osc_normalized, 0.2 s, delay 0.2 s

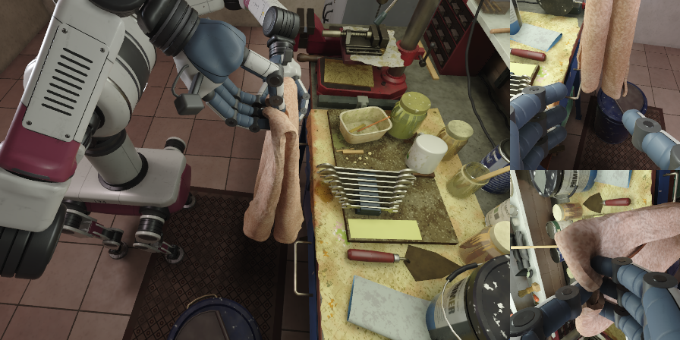R 617 -312 1244, 71 0 -71, -71 0 -71, 3, tips 0 -11 144, 23 6 145, 0 10 147, -23 6 145. L 643 -121 1033, 7 -86 -50, -100 -8 0, 52, tips 0 35 145, 23 -34 147, 0 -34 147, -23 -34 147. Camera 620 -621 1538, -5 56 -83, 100 8 0

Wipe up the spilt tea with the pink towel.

[0.000, 0.000, 0.000, 0.000, 0.000, 0.000, 1.00, 0.000, 0.000, 0.000, 0.000, 0.000, 0.000, 0.000, 0.000, 0.000, 0.000, 0.000, 0.000, 0.000, 0.000, 0.000, 0.000, 0.000, 0.000, 0.18, 0.000, 0.000, 0.000, 0.000, 0.000, 0.000, 0.000, 0.000, 0.000, 0.000, 0.000, 0.000]
